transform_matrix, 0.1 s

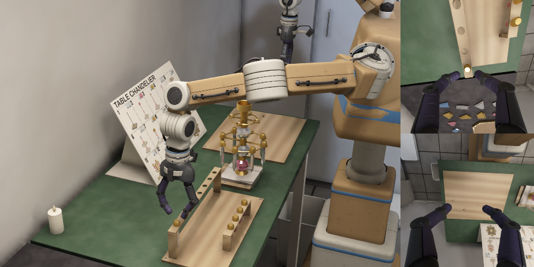R 340 -249 264, 0 0 -100, -1 100 0, 60, tips 0 -39 146, 0 38 147. L 418 550 128, 1 7 -100, -99 11 0, 27, tips 0 22 146, 0 -21 147. Base. Camera -62 1595 934, 33 -83 -45, -93 -37 0
right matrix: -1.000 -0.008 -0.004 0.340 -0.008 1.000 -0.004 -0.249 0.004 -0.004 -1.000 0.264; gripper: 0.060; thumb: 0.000 -0.039 0.146; index: 0.000 0.038 0.147
left matrix: -0.107 -0.994 0.007 0.418 -0.992 0.107 0.071 0.550 -0.071 0.001 -0.997 0.128; gripper: 0.027; thumb: 0.000 0.022 0.146; index: 0.000 -0.021 0.147
base: 0.000 0.000 0.000

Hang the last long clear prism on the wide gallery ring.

right gripper: 0.061; thumb: 0.000 -0.040 0.146
left matrix: -0.107 -0.994 0.006 0.419 -0.992 0.107 0.070 0.549 -0.071 0.001 -0.997 0.120
